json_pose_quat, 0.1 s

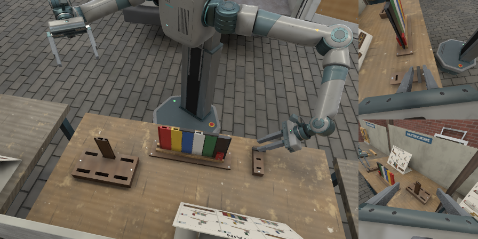R 637 -75 394, 40 79 -46, 90 -43 4, 128. L 293 638 78, 32 -58 -75, -87 -49 0, 32. Base. Camera 947 687 955, -48 -38 -79, -64 77 1
{"right": {"position": [0.637, -0.075, 0.394], "rotation": [0.261, -0.718, -0.465, -0.448], "gripper": 0.128}, "left": {"position": [0.293, 0.638, 0.078], "rotation": [0.180, 0.809, -0.469, 0.304], "gripper": 0.032}, "base": [0.000, 0.000, 0.000]}

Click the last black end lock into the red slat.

{"right": {"rotation": [0.261, -0.718, -0.465, -0.447]}, "left": {"position": [0.292, 0.637, 0.071], "rotation": [0.178, 0.810, -0.469, 0.302]}}
